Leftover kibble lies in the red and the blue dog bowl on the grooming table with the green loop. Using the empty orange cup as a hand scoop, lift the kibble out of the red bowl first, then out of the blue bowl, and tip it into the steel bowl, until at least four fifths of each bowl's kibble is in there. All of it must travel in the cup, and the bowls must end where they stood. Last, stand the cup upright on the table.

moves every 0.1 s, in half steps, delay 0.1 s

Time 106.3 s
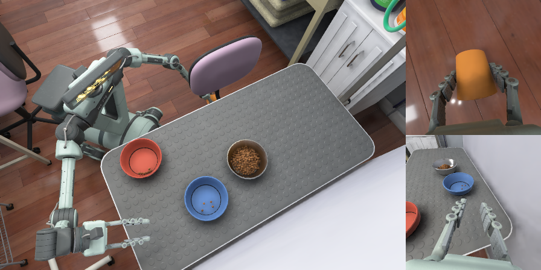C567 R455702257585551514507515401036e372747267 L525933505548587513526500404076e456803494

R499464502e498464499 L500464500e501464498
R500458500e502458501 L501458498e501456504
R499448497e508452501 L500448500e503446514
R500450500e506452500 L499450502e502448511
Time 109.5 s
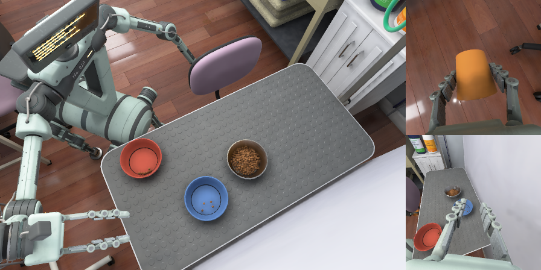C567 R454643258585551514507515401036e372689267 L525874505548587513526500404076e456746493

L504438501520518497500
L502412505522522497500
L504396501520524497500
L504388501521522495500
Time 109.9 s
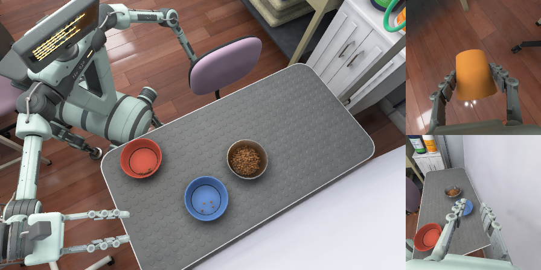C567 R455643258585551513507515401036e372689267 L525856505553583519511515402076e459729507

L504388501521522495500
L504388499523522496500
L505388498523522496500
L505388498523522496500
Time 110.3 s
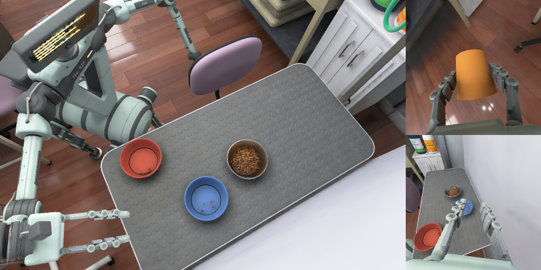C567 R454643258585551513507515401036e372689267 L526834505558578523498530405076e457716517

L505388498521524495500e470436540
L504388495521524495500
L504388495523522496500
L504388495523522496500
